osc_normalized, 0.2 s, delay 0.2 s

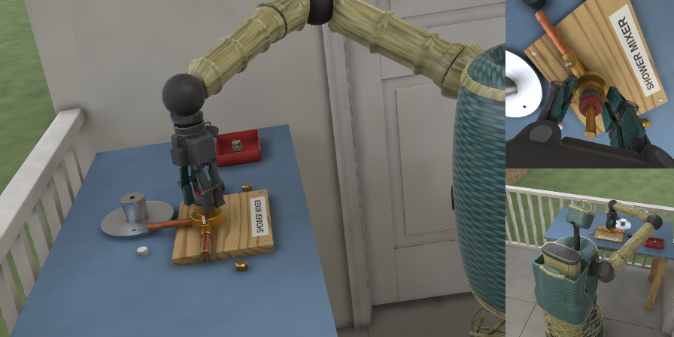R 711 50 80, 0 1 -100, -85 53 0, 54. Base. Camera 163 1272 702, 30 -87 -39, -95 -27 -15

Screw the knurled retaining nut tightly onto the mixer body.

[-0.004, 0.000, 0.001, 0.000, -0.001, 0.632, 0.03, 0.000, 0.000, 0.000]
